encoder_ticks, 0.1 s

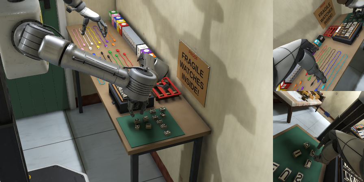R joints 59 39 -76 96 102 -96 -119, 489 -168 52, -3 0 -100, -100 -9 3, 15, tips 15 29 134, 16 73 135, 7 47 80, -11 44 71. L joints 12 106 -32 127 -101 28 -161, 425 359 238, 0 0 -100, -91 42 0, 104, tips 9 10 133, 25 -112 135, 6 -113 135, -11 -113 131. Torso joints 819. Base. Camera 37 -1388 1048, 29 78 -56, 94 -34 0
2720,2497,1178,3136,3207,960,698,15,15,29,134,16,73,135,7,47,80,-11,44,71,2179,3251,1687,3495,894,2369,212,104,9,10,133,25,-112,135,6,-113,135,-11,-113,131,819,0,0,2048

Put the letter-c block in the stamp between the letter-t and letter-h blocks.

2711,2498,1174,3132,3198,964,691,15,15,29,134,17,72,135,7,47,80,-11,43,71,2179,3250,1687,3495,894,2369,212,104,9,10,133,25,-112,135,6,-113,135,-11,-113,131,819,0,0,2048
